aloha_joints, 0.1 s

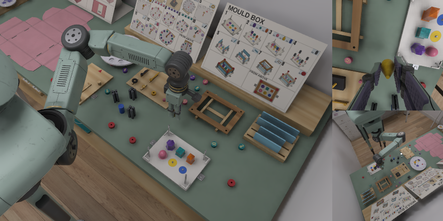R joints -36 107 80 114 71 92 0, 624 -171 126, 1 0 -100, -98 -18 -1, 26. Torso joints 618. Base. Camera 113 -516 987, 46 36 -81, 61 -79 0
[-0.635, 1.868, 1.396, 1.987, 1.238, 1.604, 0.006, 0.22, 0.618, 0.000, 0.000, 0.000]

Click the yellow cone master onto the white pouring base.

[-0.598, 1.908, 1.391, 2.058, 1.192, 1.567, -0.250, 0.00, 0.618, 0.000, 0.000, 0.000]
